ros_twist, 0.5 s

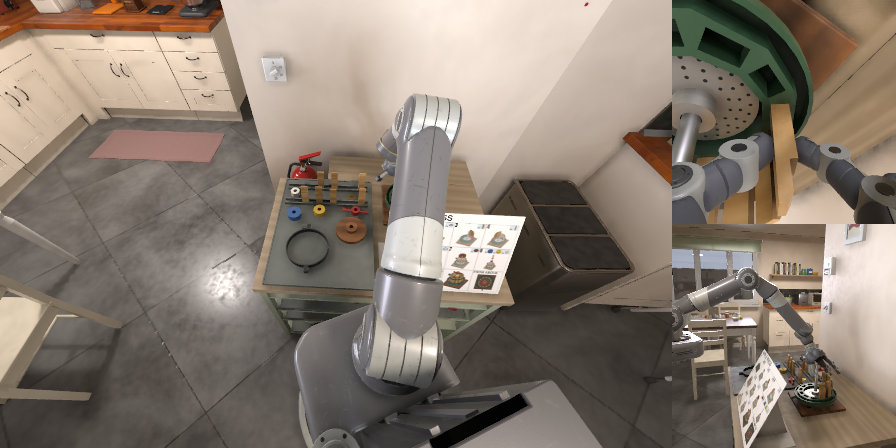R 670 -414 110, 17 -45 -88, 98 12 13, 10, tips 0 -19 175, 30 95 177, 0 15 178, -30 94 176. Base. Camera 8 132 908, 55 -20 -81, -34 -94 0

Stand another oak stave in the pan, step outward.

twist: {linear: {x: 0.000, y: 0.000, z: 0.000}, angular: {x: 0.00, y: 0.00, z: 0.00}}
gripper: {position: 0.021}
thumb: {thumb_x: 0.000, thumb_y: -0.019, thumb_z: 0.002}
index: {index_x: 0.000, index_y: 0.027, index_z: -0.014}
middle: {middle_x: 0.000, middle_y: 0.027, middle_z: 0.007}
ring: {ring_x: 0.000, ring_y: 0.028, ring_z: -0.014}
cmd_vel: {linear: {x: 0.000, y: 0.000}, angular: {z: 0.000}}
